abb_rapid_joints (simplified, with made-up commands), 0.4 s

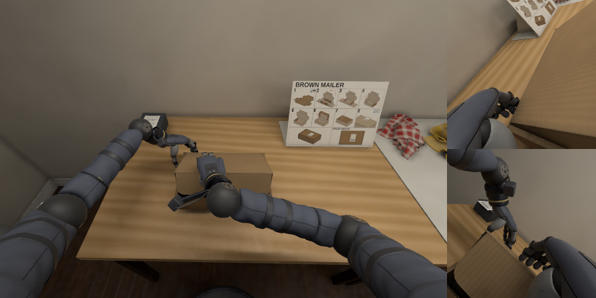R joints 38 15 -72 116 -9 -82 63, 477 63 952, 35 11 -93, 90 24 37, 71, tips 16 2 124, 21 88 125, 4 88 125, -13 89 122, -27 87 110. L joints 46 26 -41 61 76 -64 -30, 623 156 860, -18 -18 -97, -70 72 0, 80, tips 15 1 125, 21 -95 126, 4 -94 126, -12 -95 121, -28 -95 107. Torso joints 759. Base. Head 0 48. Camera 127 0 1469, 67 0 -74, 0 -100 0
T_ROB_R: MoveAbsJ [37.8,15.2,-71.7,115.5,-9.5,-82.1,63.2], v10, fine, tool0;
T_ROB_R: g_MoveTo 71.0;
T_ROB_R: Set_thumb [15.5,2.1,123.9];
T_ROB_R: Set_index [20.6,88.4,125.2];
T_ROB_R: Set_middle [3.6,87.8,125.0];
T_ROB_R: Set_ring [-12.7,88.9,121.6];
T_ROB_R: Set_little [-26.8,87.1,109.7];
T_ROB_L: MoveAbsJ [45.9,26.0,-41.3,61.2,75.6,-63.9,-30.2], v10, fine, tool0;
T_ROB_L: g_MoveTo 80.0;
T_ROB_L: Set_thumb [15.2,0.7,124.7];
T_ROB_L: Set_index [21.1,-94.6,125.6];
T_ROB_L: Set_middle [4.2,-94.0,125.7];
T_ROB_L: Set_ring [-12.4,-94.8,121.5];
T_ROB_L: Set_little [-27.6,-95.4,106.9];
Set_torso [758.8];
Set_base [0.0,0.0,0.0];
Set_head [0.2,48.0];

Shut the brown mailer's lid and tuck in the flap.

T_ROB_R: MoveAbsJ [38.0,15.3,-70.8,110.9,-6.4,-78.2,63.2], v80, fine, tool0;
T_ROB_R: g_MoveTo 55.6;
T_ROB_R: Set_thumb [13.6,10.5,123.9];
T_ROB_R: Set_middle [3.5,87.8,125.0];
T_ROB_R: Set_ring [-12.7,88.7,121.6];
T_ROB_R: Set_little [-27.6,90.6,108.4];
T_ROB_L: MoveAbsJ [46.1,25.8,-41.3,60.6,75.7,-63.9,-30.5], v10, fine, tool0;
T_ROB_L: Set_thumb [15.0,0.5,124.9];
T_ROB_L: Set_index [21.2,-94.1,125.6];
T_ROB_L: Set_middle [4.2,-94.0,125.8];
T_ROB_L: Set_ring [-12.4,-94.0,121.6];
T_ROB_L: Set_little [-27.3,-95.0,107.0];
Set_base [0.1,0.0,0.0];
